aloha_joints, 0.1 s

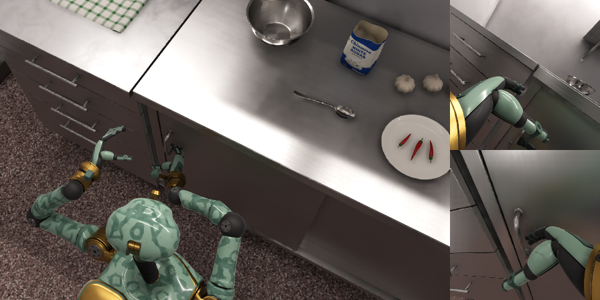R joints 120 -8 70 92 46 47 -14, 418 203 626, 16 82 -54, 98 -19 0, 81, tips 13 -9 103, 18 90 104, 3 89 105. L joints 147 103 97 141 80 67 -58, 330 255 815, 74 -67 -10, -68 -73 -8, 81, tips 13 10 103, 18 -89 104, 3 -89 105. Torso joints 238. Camera -155 -306 2114, 41 20 -89, 48 -88 2
[2.572, 1.793, 1.701, 2.467, 1.400, 1.176, -1.007, 1.00, 0.013, 0.010, 0.103, 0.018, -0.089, 0.104, 0.003, -0.089, 0.105, 2.101, -0.143, 1.222, 1.611, 0.809, 0.816, -0.237, 1.00, 0.013, -0.009, 0.103, 0.018, 0.090, 0.104, 0.003, 0.089, 0.105, 0.238]

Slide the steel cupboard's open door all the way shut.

[2.572, 1.795, 1.701, 2.467, 1.401, 1.177, -1.009, 1.00, 0.013, 0.010, 0.103, 0.018, -0.089, 0.104, 0.003, -0.089, 0.105, 2.166, -0.076, 1.255, 1.773, 0.818, 0.886, -0.186, 1.00, 0.013, -0.011, 0.103, 0.018, 0.090, 0.105, 0.003, 0.090, 0.105, 0.238]
